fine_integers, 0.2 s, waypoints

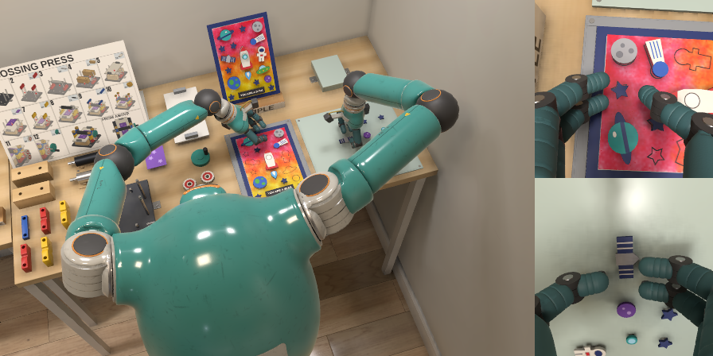R 410 -458 21, 1 0 -100, 100 1 1, 24, tips 0 -21 130, 12 20 131, -12 20 131. L 489 -208 42, 1 -58 -82, -100 -1 -1, 26, tips 0 22 145, 12 -21 146, -12 -21 146. Base. Camera -483 -23 1381, 52 -10 -85, -26 -96 -4
40993,-45751,2111,22087,22279,50,2397,0,-2120,12968,1152,1988,13086,-1151,1985,13110,48916,-20842,4178,18774,-18670,6087,2606,0,2208,14525,1152,-2073,14637,-1151,-2144,14635,0,0,0

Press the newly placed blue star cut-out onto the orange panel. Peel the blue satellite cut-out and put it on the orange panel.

41007,-45057,971,22031,22229,8,2386,0,-2138,13013,1151,2023,13080,-1151,2021,13103,47591,-21817,4095,18768,-18690,5926,2717,0,2226,14512,1151,-2135,14629,-1151,-2214,14668,53,-44,-1
